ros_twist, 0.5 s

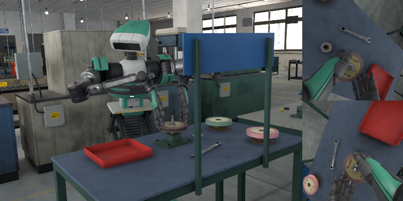R 491 78 173, 15 89 -42, 34 -45 -82, 34, tips 55 104 75, 27 144 97, 5 163 89, -18 155 83, -39 121 88. L 485 74 173, 17 -89 -42, -34 -45 83, 35, tips 56 -104 75, 27 -143 97, 5 -163 88, -18 -154 84, -40 -123 85. Base. Camera 1863 -480 475, -94 31 -17, 32 95 -4

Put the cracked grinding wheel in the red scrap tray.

right_twist: {linear: {x: 0.000, y: -0.009, z: 0.000}, angular: {x: 0.00, y: 0.00, z: 0.00}}
right_gripper: {position: 0.019}
right_thumb: {thumb_x: 0.000, thumb_y: 0.000, thumb_z: 0.000}
right_index: {index_x: 0.000, index_y: 0.000, index_z: 0.000}
right_middle: {middle_x: -0.001, middle_y: -0.015, middle_z: 0.018}
right_ring: {ring_x: 0.001, ring_y: -0.016, ring_z: 0.017}
right_little: {little_x: 0.000, little_y: 0.000, little_z: 0.000}
left_twist: {linear: {x: 0.002, y: 0.008, z: 0.001}, angular: {x: 0.00, y: 0.00, z: 0.00}}
left_gripper: {position: 0.019}
left_thumb: {thumb_x: 0.000, thumb_y: 0.000, thumb_z: 0.000}
left_index: {index_x: 0.000, index_y: 0.000, index_z: 0.000}
left_middle: {middle_x: 0.000, middle_y: 0.014, middle_z: 0.013}
left_ring: {ring_x: 0.000, ring_y: 0.012, ring_z: 0.013}
left_little: {little_x: 0.000, little_y: 0.000, little_z: 0.000}
cmd_vel: {linear: {x: 0.000, y: 0.000}, angular: {z: 0.000}}
